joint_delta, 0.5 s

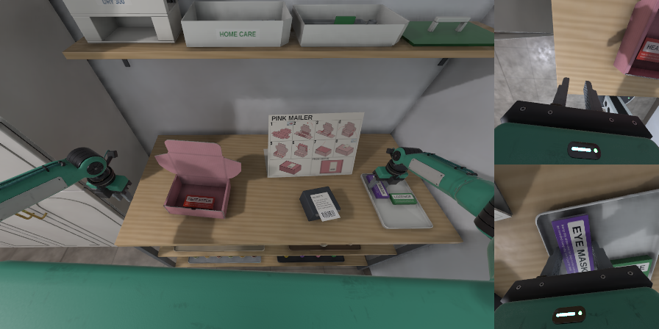R joints 55 51 -80 48 86 -62 -6, 617 -590 18, -1 0 -100, 4 -100 0, 54. L joints 20 75 -41 110 70 -77 25, 446 470 148, -1 0 -100, -9 -100 0, 28. Torso joints 815. Base. Head 2 52. Camera 130 3 779, 61 2 -79, 4 -100 0

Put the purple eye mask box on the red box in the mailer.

R553576484632491448566498 L500501501501501499500500 T499 B500500500 E500500
